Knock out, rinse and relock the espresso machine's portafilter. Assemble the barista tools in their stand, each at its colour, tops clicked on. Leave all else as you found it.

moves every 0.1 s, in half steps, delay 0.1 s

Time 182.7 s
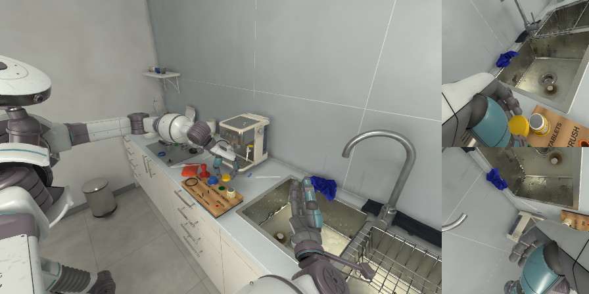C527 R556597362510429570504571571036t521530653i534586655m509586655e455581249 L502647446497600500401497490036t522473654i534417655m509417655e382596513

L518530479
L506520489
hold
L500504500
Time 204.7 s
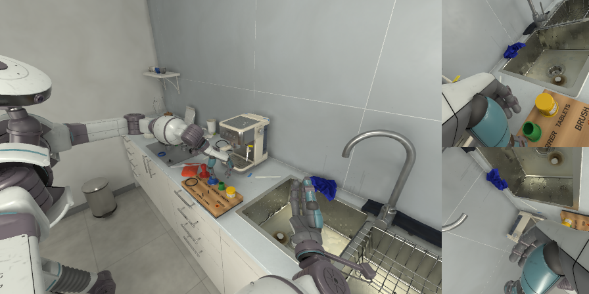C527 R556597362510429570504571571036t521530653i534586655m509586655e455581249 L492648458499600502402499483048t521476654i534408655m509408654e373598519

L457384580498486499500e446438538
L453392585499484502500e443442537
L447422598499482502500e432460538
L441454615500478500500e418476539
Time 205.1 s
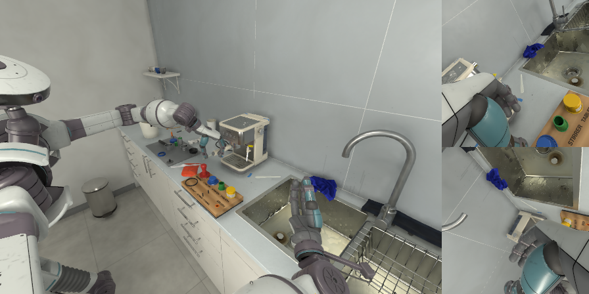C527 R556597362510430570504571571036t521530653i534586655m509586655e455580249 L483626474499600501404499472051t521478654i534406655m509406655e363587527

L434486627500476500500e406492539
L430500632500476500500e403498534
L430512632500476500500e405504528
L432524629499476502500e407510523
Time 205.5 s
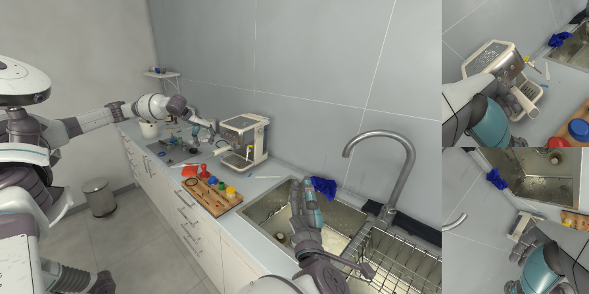C527 R556597362510429570504571571036t521530653i534586655m509586655e455581249 L470623500499600501410500457051t521478654i534406655m509406655e344584535

L432528627499476502500e411510518
L434528627502476501500e413508514
L432536629502476501500e416512511
L432536629500478500500e421510508
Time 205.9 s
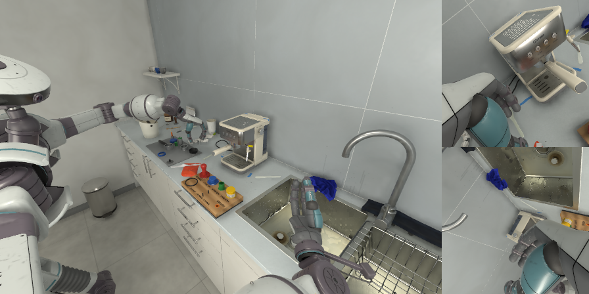C527 R556597362510430570504571571036t521530653i534586655m509586655e455580249 L456629526499600500418499442051t521478654i534406655m509406655e326586539

L432534629500478500500e428508505
L432534629502476501500e432508502
L434532627503476499500e439506500
L432536627501476498500e441508499
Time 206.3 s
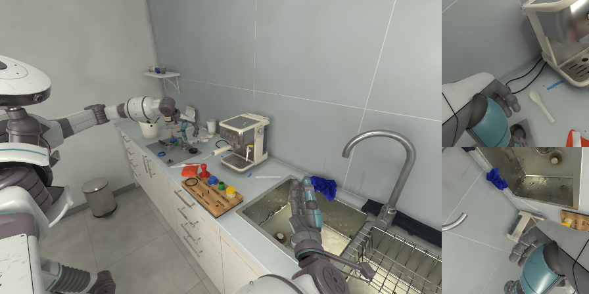C527 R556597362510429570504571571036t521530653i534586655m509586655e455581249 L443636553499600500429499430051t521478654i534406655m509406655e310588540

L432538627500476500500e452508498
L432534629500476500500e459506496
L434534627502476501500e465504496
L432536629503476499500
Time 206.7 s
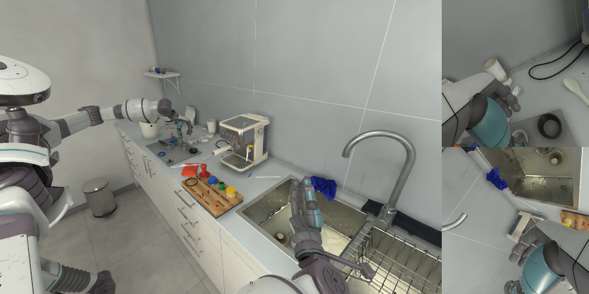C527 R556597362510429570504571571036t521530653i534586655m509586655e455581249 L429643579499600499442499419051t521478654i534406655m509406655e300589540

L432536627503476499500
L436534624503478499500
L449532599502482501500e496504499
L466530568502488501500
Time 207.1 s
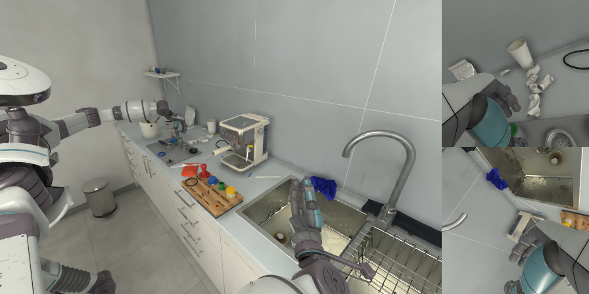C527 R556597362510430570504571571036t521530653i534586655m509586655e455581249 L415650605499600499455499411051t521478654i534406655m509406655e296591539

L483520536503492499500
L493514514
L499506504
hold
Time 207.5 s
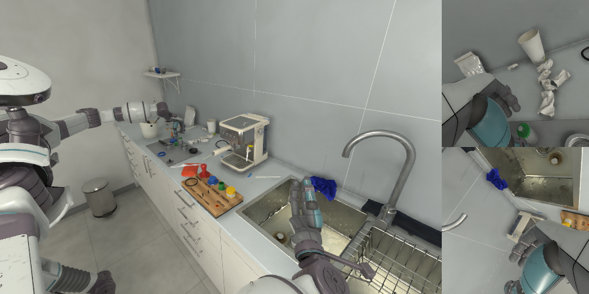C527 R556597362510430570504571571036t521530653i534586655m509586655e455581249 L412654612500600500460500408051t521478654i534406655m509406655e296592539

hold
hold
L499512497t500494500i500504500m500504500
L499526497499500502500t500493500i500505500m500505500
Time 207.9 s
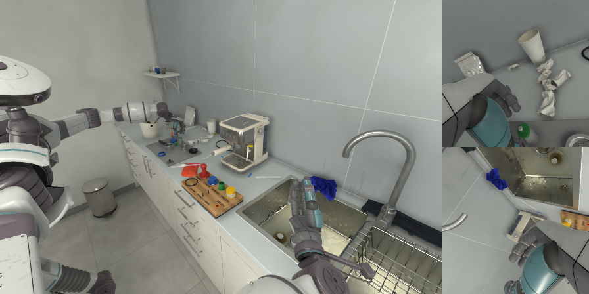C527 R556597362510429570504571571036t521530653i534586655m509586655e455581249 L412655612500600500460500408051t521478654i534406655m509406655e296592539

L499536497t500493500i500505500m500505500
L500534500t500495500i500505500m500505500
L500528500t500495500i500505500m500505500
L500520500t500496500i500505500m500505500
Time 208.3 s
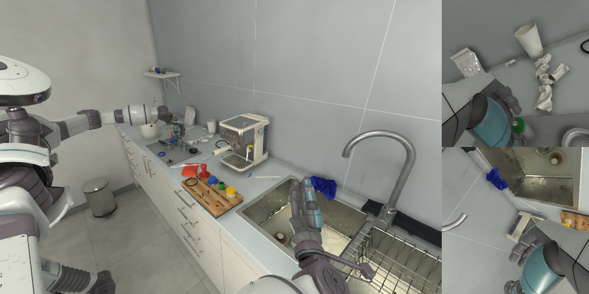C527 R556597362510430570504571571036t521530653i534586655m509586655e455581249 L412661611499600500460500408036t522470654i534413655m509413655e297594539

Lt500495500i500505500m500505500
Lt500495500i500505500m500505500
Lt500495500i500505500m500505500
Lt500495500i500501500m500502500
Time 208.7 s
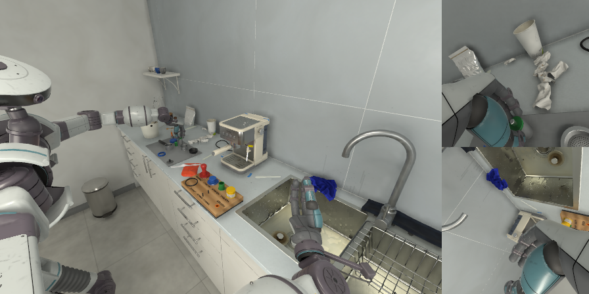C527 R556597362510429570504571571036t521530653i534586655m509586655e455581249 L412663611499600500460500408026t522464654i534419655m509418655e297595539

Lt500496498i499502499m500502499
Lt500492497i499504499m499504498
Lt501488496i499506498m499506497
Lt501489497
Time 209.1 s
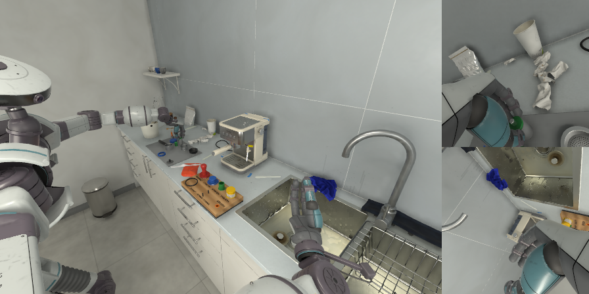C527 R556597362510429570504571571036t521530653i534586655m509586655e455581249 L412663611499600500460500408023t522463653i534419655m509419654e297595539

L500498500i499506498
L500478500
L500454500
L500438500e497474503
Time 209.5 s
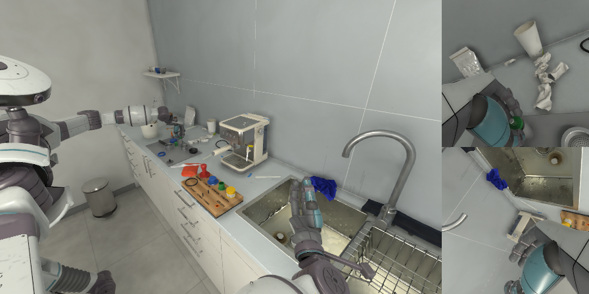C527 R556597362510430570504571571036t521530653i534586655m509586655e455581249 L412660611499600500460500408022t522462653i534420654m508420654e297595539

L502436494e497472503
L518440466500506500500
L536448432498514499500
L554456400500520500500
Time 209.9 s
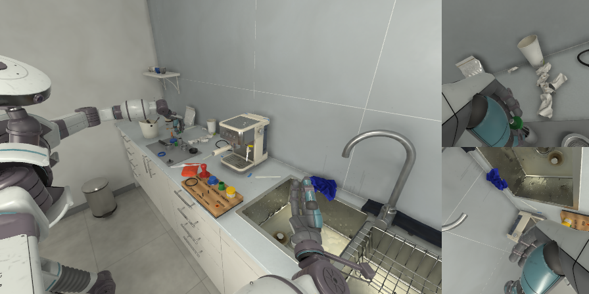C527 R556597362510429570504571571036t521530653i534586655m509586655e455581249 L414648607499600500457500410022t522462653i534420654m508420654e296590539

L564458383500524500500e510488501
L568460371500526500500e520488503
L568458371497526501500e522484503
L568464371497526501500
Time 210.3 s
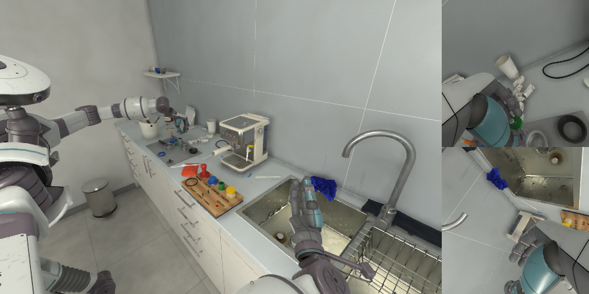C527 R556597362510429570504571571036t521530653i534586655m509586655e455580249 L426639583500600501443501418022t522462653i534420654m508420654e297588540

L568462373498526499500
L568460373498526499500e545492503
L568460373497526501500e554488502
L568462371497526501500e563488501
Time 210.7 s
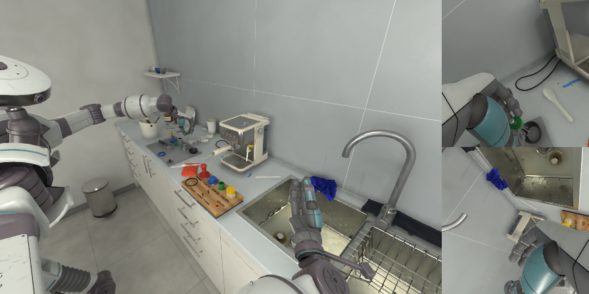C527 R556597362510429570504571571036t521530653i534586655m509586655e455581249 L440632557500600501429500430022t522462653i534420654m508420654e304587540

L570460372498526499500e566488500
L568464373498526499500e571490497
L568462373498526499500e576488495
L567460375498524499500e582486490
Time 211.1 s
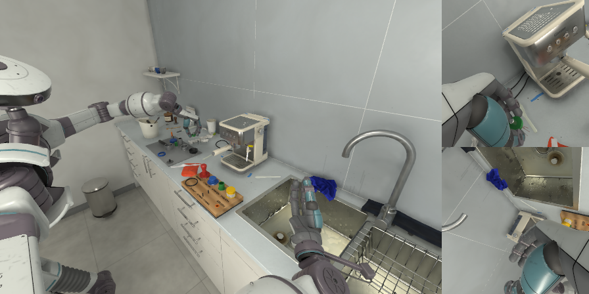C527 R556597362510429570504571571036t521530653i534586655m509586655e455581249 L454624531500600500417500444022t522462653i534420654m508420654e318584540

L566464373500524500500e585486487
L568462373500526500500e591484483
L568468371498526499500t500490498m500505499e592486479
L568476373498526499500e593490475
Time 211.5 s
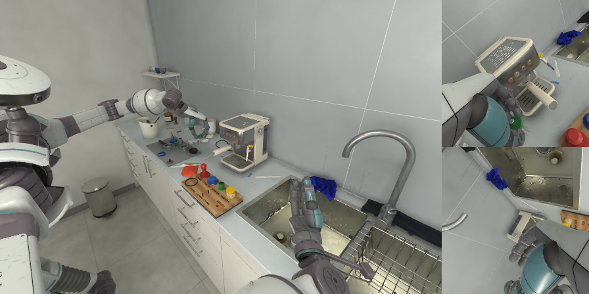C527 R556597362510429570504571571036t521530653i534586655m509586655e455581249 L467616505500600500409500460022t522462653i534420654m508420654e335581537

L567488375498526499500e593494471
L562520382498524499500e585510468
L557552391500522500500e577528468
L551584401500520500500e566546468
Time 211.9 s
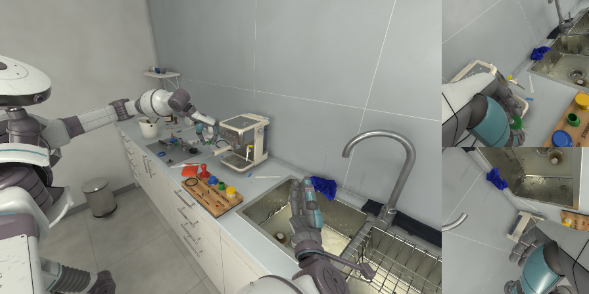C527 R556597362510429570504571571036t521530653i534586655m509586655e455581249 L480616480499600500403499476022t521463653i534420654m509420654e354580532

L548598411499518497500e561554466
L545600418499516497500e552554467
L538594427499514497500e545552467
L527572446498512499500
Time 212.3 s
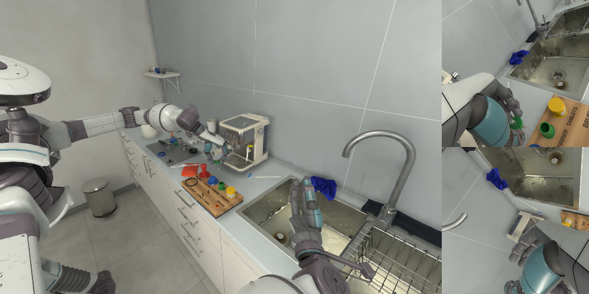C527 R556597362510430570504571571036t521530653i534586655m509586655e455581249 L490636461499600500401499488022t521463653i534420654m509420654e367590524

L518546466501508498500
L507522486
hold
L499498502498500499500
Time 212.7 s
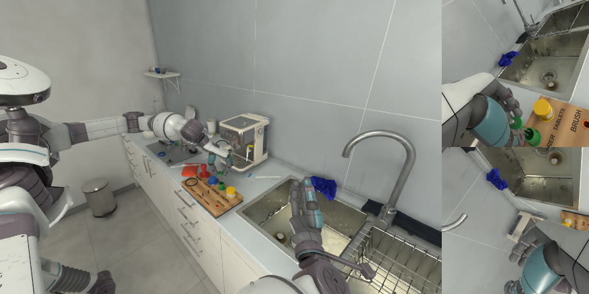C527 R556597362510429570504571571036t521530653i534586655m509586655e455581249 L493644455500600500400500493022t521463653i534420654m509420654e373596520

hold
hold
L500510500502500501500
L500518500
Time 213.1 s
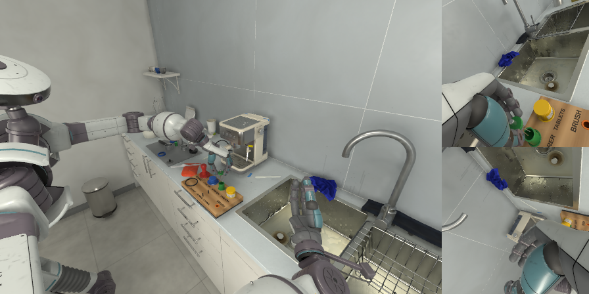C527 R556597362510429570504571571036t521530653i534586655m509586655e455581249 L493644455500600499400500493022t521463653i534420654m509420654e372596520

L499522497502498501500
L500518500
L500520500
L500524500
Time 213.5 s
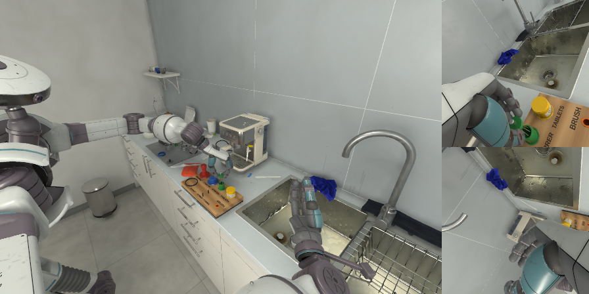C527 R556597362510429570504571571036t521530653i534586655m509586655e455581249 L493648455499600500400500492022t521463653i534420654m509420654e373598520

L500528500
L500532500e499512497
L500536500e499512497
L500538500
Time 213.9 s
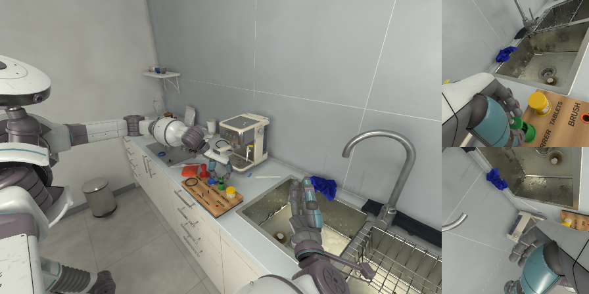C527 R556597362510429570504571571036t521530653i534586655m509586655e455580249 L493654455499600501400499493022t521463653i534420654m509420654e372601519

L500532500
L500520500
hold
hold
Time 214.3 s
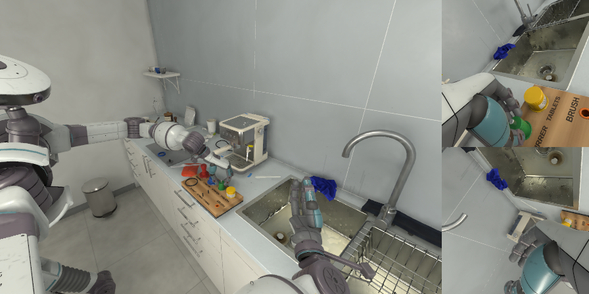C527 R556597362510429570504571571036t521530653i534586655m509586655e455580249 L493660455500600501400500493022t521463653i534420654m509420654e372604519

hold
hold
hold
L500504500t500494499i499503500m500503499
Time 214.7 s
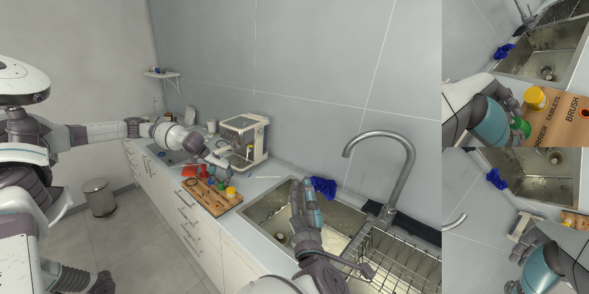C527 R556597362510429570504571571036t521530653i534586655m509586655e455580249 L493660455500600501400500493022t521463653i534420654m509420654e372604519

Lt500499500i500501500m500501500
Lt500501500i500499500m500499500
hold
Lt500501500i500499500m500499500
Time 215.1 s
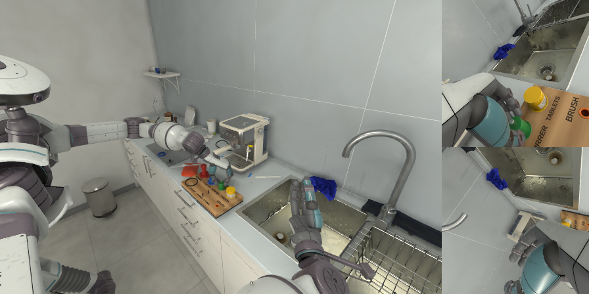C527 R556597362510429570504571571036t521530653i534586655m509586655e455580249 L493660455500600501400500493025t521464654i534419654m509419655e372604519

L500500500i500499500m500499500
Lt500504500i500495500m500495500
Lt500509500i500491500m500492500
Lt500508500
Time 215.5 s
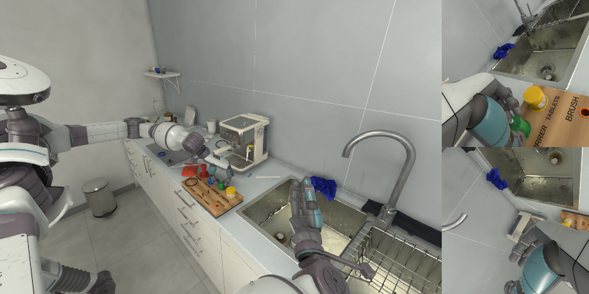C527 R556597362510429570504571571036t521530653i534586655m509586655e455580249 L493660455499600501400500493031t521467654i534416654m509416655e372604519

Li500496500m500497500
Li500500501
Li500501500
L500496500
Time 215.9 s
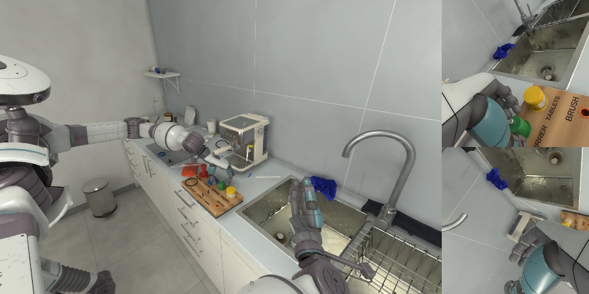C527 R556597362510429570504571571036t521530653i534586655m509586655e455580249 L493660455499600501400500493042t521473653i534410655m509411655e372604519

L500486500
L500470500
L500450500
L500448500e507468505
